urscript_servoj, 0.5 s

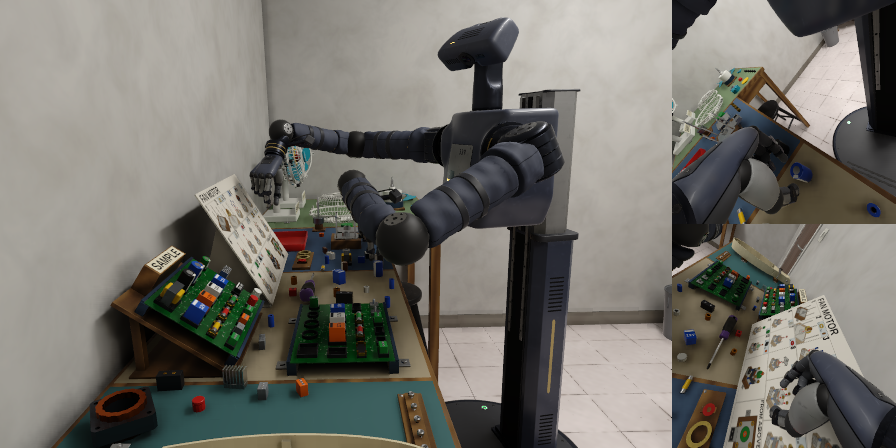R joints 89 54 -79 90 105 -66 -26, 580 -220 192, 0 0 -100, 50 86 0, 16, tips 15 25 124, 15 68 125, 6 44 74, -10 40 66, -21 39 60. L joints 64 18 -77 112 90 -73 -37, 318 -70 65, 0 1 -100, 56 83 1, 20, tips 15 -22 124, 16 -71 126, 6 -44 74, -10 -40 66, -21 -39 59. Torso joints 634. Base. Camera 593 1065 401, -15 -97 -21, -99 16 -3
servoj([1.5535, 0.9407, -1.3840, 1.5670, 1.8324, -1.1526, -0.4560]) # right
rq_move(212) # right
set_thumb([0.015, 0.025, 0.124]) # right
set_index([0.015, 0.068, 0.125]) # right
set_middle([0.006, 0.044, 0.074]) # right
set_ring([-0.010, 0.040, 0.066]) # right
set_little([-0.021, 0.039, 0.060]) # right
servoj([1.1220, 0.3184, -1.3410, 1.9472, 1.5762, -1.2750, -0.6440]) # left
rq_move(201) # left
set_thumb([0.015, -0.022, 0.124]) # left
set_index([0.016, -0.071, 0.126]) # left
set_middle([0.006, -0.044, 0.074]) # left
set_ring([-0.010, -0.040, 0.066]) # left
set_little([-0.021, -0.039, 0.059]) # left
set_torso([0.634])
set_base([0.000, 0.000, 0.0000])

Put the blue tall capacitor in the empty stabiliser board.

servoj([1.5534, 0.9402, -1.3840, 1.5674, 1.8323, -1.1522, -0.4552]) # right
set_thumb([0.016, 0.025, 0.124]) # right
servoj([1.0863, 0.3246, -1.3643, 1.9505, 1.5405, -1.2502, -0.6648]) # left
rq_move(205) # left
set_thumb([0.015, -0.025, 0.124]) # left
set_index([0.015, -0.070, 0.126]) # left
set_ring([-0.010, -0.040, 0.065]) # left
